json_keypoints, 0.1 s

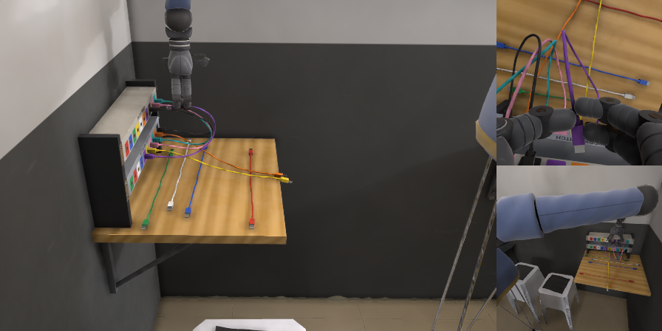R 799 -661 1086, 1 8 -100, -17 98 8, 2, tips 0 -15 158, 15 4 160, -15 14 161. Base. Camera 593 594 1557, 0 -88 -47, -100 -1 1
{"arm": {"points": [797.4, -670.6, 1205.5, 801.0, -671.3, 1085.1, 797.2, -649.9, 1086.8], "thumb": [0.0, -15.1, 158.1], "index": [15.2, 3.9, 159.7], "middle": [-15.2, 14.5, 160.8]}, "base": [0.0, 0.0, 0.000]}

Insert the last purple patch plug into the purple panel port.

{"arm": {"points": [824.1, -680.6, 1196.6, 828.8, -679.5, 1076.2, 828.4, -659.6, 1078.1], "thumb": [0.0, -9.2, 155.1], "index": [15.2, -0.2, 157.2], "middle": [-15.2, 7.4, 157.6]}}
